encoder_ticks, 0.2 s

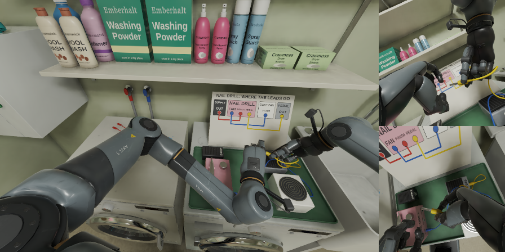R joints 42 70 -40 108 98 -74 80, 540 -176 183, -42 71 -56, 66 -19 -73, 0, tips 23 41 123, 25 65 124, 6 44 75, -13 41 67. L joints 72 23 -101 108 -14 -102 124, 522 -106 194, 74 -11 -67, -67 -12 -73, 14, tips 17 -25 107, 26 -68 109, 6 -44 75, -13 -40 67. Torso joints 716. Base. Camera 130 26 629, 71 23 -66, 31 -95 0
2529,2844,1598,3275,3161,1205,2957,0,23,41,123,25,65,124,6,44,75,-13,41,67,2872,2313,896,3280,1885,885,3463,14,17,-25,107,26,-68,109,6,-44,75,-13,-40,67,716,0,0,2048

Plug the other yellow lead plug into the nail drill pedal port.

2526,2830,1583,3283,3121,1228,2928,0,26,57,117,24,51,121,6,44,74,-13,40,66,2839,2352,876,3318,1874,854,3487,15,17,-25,107,26,-68,109,6,-44,75,-13,-40,66,716,0,0,2048
